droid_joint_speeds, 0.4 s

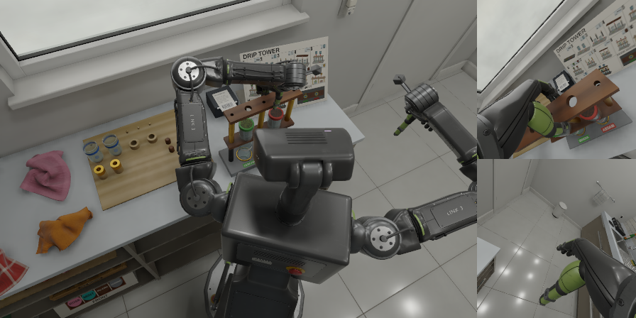R joints 113 61 -97 106 -113 104 -88, 489 -373 1134, -1 1 -100, 58 -82 -1, 96, tips 15 -12 123, 21 106 124, 4 106 125, -13 107 122, -28 104 102. L joints 119 23 -104 100 83 -100 111, 493 113 1134, -4 3 -100, -76 -65 1, 50, tips 16 -13 125, 24 -78 125, 7 -78 126, -10 -43 55, -22 -42 51. Torso joints 456. Base. Camera -262 68 1941, 51 10 -85, 23 -97 3

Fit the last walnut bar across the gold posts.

[0.00, 0.00, 0.00, 0.00, 0.00, 0.00, 0.00, 0.00, 0.000, 0.000, 0.000, 0.000, 0.000, 0.000, 0.000, 0.000, 0.000, 0.000, 0.000, 0.000, 0.000, 0.000, 0.000, -0.04, 0.00, -0.02, 0.02, -0.04, 0.02, 0.04, 0.63, 0.000, 0.000, 0.000, 0.000, 0.000, 0.000, 0.000, 0.000, 0.000, 0.000, 0.000, 0.000, 0.000, 0.000, 0.000, 0.000, 0.000, 0.000, 0.000]
